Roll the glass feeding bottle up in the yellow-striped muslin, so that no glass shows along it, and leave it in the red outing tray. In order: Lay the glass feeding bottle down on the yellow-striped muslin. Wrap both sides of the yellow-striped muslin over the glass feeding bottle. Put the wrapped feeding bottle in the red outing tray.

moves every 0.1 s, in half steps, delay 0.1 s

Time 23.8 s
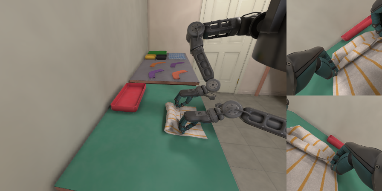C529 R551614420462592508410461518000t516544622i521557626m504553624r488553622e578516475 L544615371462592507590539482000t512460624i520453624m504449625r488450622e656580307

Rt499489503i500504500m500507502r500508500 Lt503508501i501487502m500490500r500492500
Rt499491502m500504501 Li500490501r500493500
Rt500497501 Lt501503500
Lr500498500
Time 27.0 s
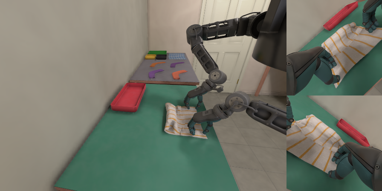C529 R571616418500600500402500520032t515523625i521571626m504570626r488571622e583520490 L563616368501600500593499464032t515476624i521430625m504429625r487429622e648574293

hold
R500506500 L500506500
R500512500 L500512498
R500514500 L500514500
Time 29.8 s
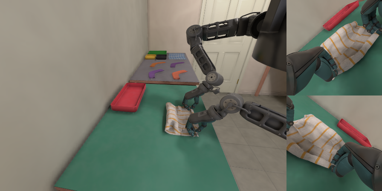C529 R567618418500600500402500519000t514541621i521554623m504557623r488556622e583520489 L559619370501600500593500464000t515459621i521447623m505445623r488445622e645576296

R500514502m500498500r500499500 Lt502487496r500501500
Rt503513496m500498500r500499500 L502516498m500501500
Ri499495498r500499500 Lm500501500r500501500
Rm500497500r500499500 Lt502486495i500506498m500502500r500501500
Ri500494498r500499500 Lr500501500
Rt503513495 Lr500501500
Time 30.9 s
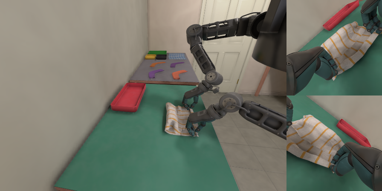C529 R566616418500600500402500519000t515542622i521555624m504556624r488553622e583518490 L558616370501600500593499464000t515458623i521446624m505447624r488448622e643577296

R487462502r500499500 L489464502
R491474502r500499500 L492472500i500510496r500502500
R498486502i500490496m500496498 L498484502t503483493i500511496m500504499r500502500
R500496500t503515494r500499500 L500496500
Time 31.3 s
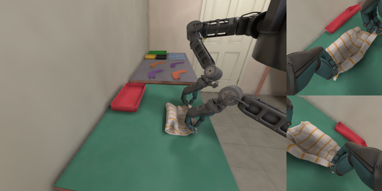C529 R564609419500600500402500519000t515542622i521555624m504555624r488552622e583514492 L556610370501600500593499464000t515458623i521446625m504448624r487450622e640577297

hold
Rm500497499 Lm500504498r500501500
Lt502482492i499511495
Lm500504498
hold
hold
R500502500 Lt502482493
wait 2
Li498512495
R500500500 L498500500m501504498
R489486502499500494500 L485484503497500493500
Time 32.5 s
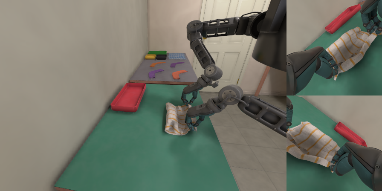C529 R564610419500600500402500519000t515542622i522555625m504554623r488552622e583514492 L556610370501600500593499464000t515457623i521446625m504448624r487452622e640577297

R473468505497500485500 L468462506497500485500
R449450512496500479500 L445446512496500479500
R436444514495500475500 L430442513496500477500
R428454514494500476500 L420452515496500479500
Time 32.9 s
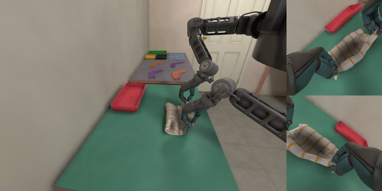C529 R557602420511599498403512519000t515542622i522555625m504553623r488552622e585506497 L548602372512599497592487464000t515457623i520445625m505448624r488452622e622580304

R420470515495500483500 L413470516497500483500
R417490518 L413492516
R421506517 L418508514500500500500
R434526514500500508500 L430528513502500509500
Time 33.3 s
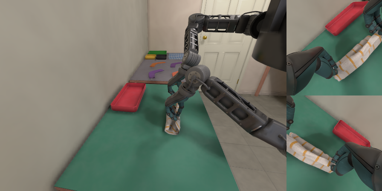C529 R541597424522597496404522519000t515542622i522555625m504553623r488552622e585504497 L531597375522597496591478464000t515457623i520445625m505448624r487452622e604579314

R447540510503500517500 L443542509503498517500
R464548509504500521500 L462552507504498523500
R476550506506500524500 L479556504503500525500
R489542502504500521500 L496550499504500521500
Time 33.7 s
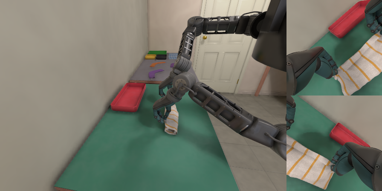C529 R530605426511599498403511519000t515542622i522555625m504553623r488552622e584510494 L519606377510599498593489464000t515457623i520445625m505448624r487452622e606580314

R500530500503500517500 L505538497505500517500
R502516500502500511500m500497499 L506522499504500511500
hold
Rr500499500 L498502500500500502500
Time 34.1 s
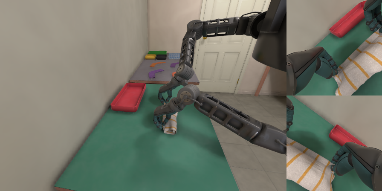C529 R529611426501600500402501519000t515542622i522555625m504553624r488552622e583513493 L520613377500600500593500464000t515457623i520445625m505448624r487452622e612581312

Rt502515494 L498500500
hold
hold
Ri498489496
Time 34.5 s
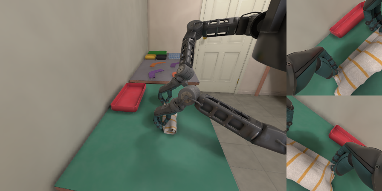C529 R529611426500600500402500519000t515542622i522555625m504553624r488551622e583513493 L519613377500600500593500464000t515457623i520445625m505448624r487452622e612581312

R500498500
Rt502515494
hold
Ri500488496
Rt503516494m500497499
Rt503515494i500489496 Lt502484493i500512495m500504498
Rt502507497i499495497m500501500r500503500 Lt501492496i500506497m500500499r500496500
Rt500497500i499502499m500505501r500508500 Lt500504500i500498500m500494501r500492500
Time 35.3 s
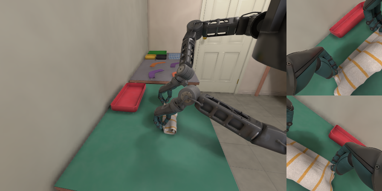C529 R529611426500600500402500519000t515542623i521555625m504553624r488551622e583513493 L519613377500600500593500464000t515457623i521446625m504448624r487452622e612581312

Rt500491501i500505500m500507501r500508499 Lt500509501i500494500m500492501r500492500
Rt500490502i500505500m500506501r500507500 Lt500510502i500494501m500492501r500491500
Ri500504501 Lt500506501m500496500
R500492500t500489501i500510501m500510501r500510500 L500492500t500510500i500491500m500491500r500490500
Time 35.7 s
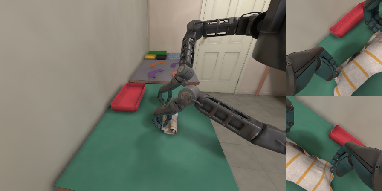C529 R529611426500600500402500519009t515535624i521559625m504559625r488559621e583513493 L519613377500600500593500464009t515465624i521441625m504440625r488442622e612581312

R500472500t500480500i500520500m500519500r500516500 L500474500t500509500i500491500m500491500r500490500
R500448500t500470500i500529500m500530500r500530500 L496450499
R498428498t500475500i500524500r500525500 L493428496
R501424486m500514500r500516499 L480422486
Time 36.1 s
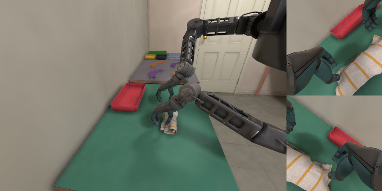C529 R529605426500600500402500519051t515514625i521581626m504580626r488579622e584510494 L519607377500600500593500464028t515475624i521431626m504431625r487431622e610581312

R507444456 L459436471
R512472427r500502500 L439456457
R513498411 L427472447
R513514411 L425480446
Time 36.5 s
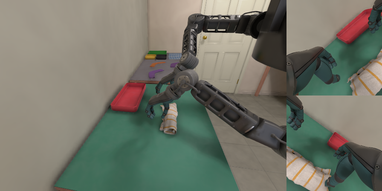C529 R531593415500600500402500519080t515499625i521594626m504594626r487595621e581505487 L509593370500600500593500464030t515475624i521431626m504430625r487430622e599575311

R514520417 L430486454
R514518429 L440488462
R510512449 L457490471
R507508467 L473494482
